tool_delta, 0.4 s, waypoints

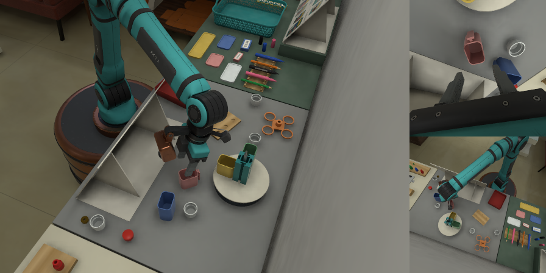R -36 817 556, -26 96 -9, 35 0 -94, 57. Base. Camera 932, 2 78 63, 100 -3 0

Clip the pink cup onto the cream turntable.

R500500512500498498500 B500500500
